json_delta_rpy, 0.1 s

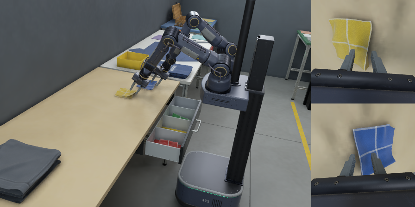R 532 -77 840, 45 1 -89, 89 0 45, 37. L 614 139 840, 45 1 -89, -89 0 -45, 37. Base. Camera -33 1925 1633, 24 -88 -42, -95 -30 8

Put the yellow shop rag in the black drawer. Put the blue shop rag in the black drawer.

{"right": {"position": {"x": 0.7, "y": 0.2, "z": 1.1}, "rotation": {"roll": 0.0, "pitch": 1.9, "yaw": 0.0}}, "left": {"position": {"x": 1.0, "y": 0.0, "z": 1.2}, "rotation": {"roll": -0.1, "pitch": 1.8, "yaw": 0.0}}}
